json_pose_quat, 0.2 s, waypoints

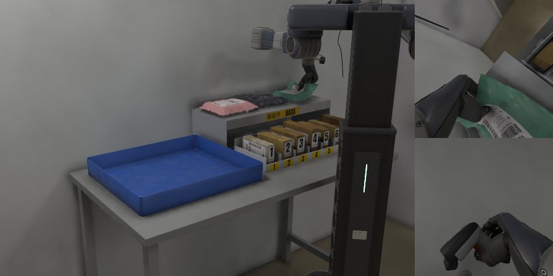R 579 48 1374, 13 95 -29, 82 6 57, 37, tips 15 17 124, 21 69 125, 3 70 125, -13 69 122, -28 67 109. L 602 180 1002, -6 48 -87, -63 66 41, 0, tips 12 -33 124, 25 -45 124, 5 -49 127, -13 -48 122, -28 -49 110. Base. Camera -1645 283 1461, 94 15 -30, 16 -99 -1
{"right": {"position": [0.579, 0.048, 1.374], "rotation": [0.235, -0.409, -0.689, -0.550], "gripper": 0.037, "thumb": [0.015, 0.017, 0.124], "index": [0.021, 0.069, 0.125], "middle": [0.003, 0.070, 0.125], "ring": [-0.013, 0.069, 0.122], "little": [-0.028, 0.067, 0.109]}, "left": {"position": [0.602, 0.180, 1.002], "rotation": [0.056, -0.328, 0.910, 0.246], "gripper": 0.000, "thumb": [0.012, -0.033, 0.124], "index": [0.025, -0.045, 0.124], "middle": [0.005, -0.049, 0.127], "ring": [-0.013, -0.048, 0.122], "little": [-0.028, -0.049, 0.110]}, "base": [0.000, 0.000, 0.000]}

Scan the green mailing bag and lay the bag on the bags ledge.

{"right": {"position": [0.579, 0.049, 1.374], "rotation": [0.230, -0.409, -0.693, -0.548], "gripper": 0.023, "thumb": [0.016, 0.047, 0.117], "index": [0.021, 0.053, 0.120], "middle": [0.005, 0.061, 0.122], "ring": [-0.012, 0.064, 0.121]}, "left": {"rotation": [0.059, -0.329, 0.912, 0.238], "thumb": [0.016, -0.049, 0.118], "index": [0.020, -0.042, 0.122], "middle": [0.005, -0.048, 0.124], "ring": [-0.014, -0.053, 0.123], "little": [-0.029, -0.054, 0.111]}}
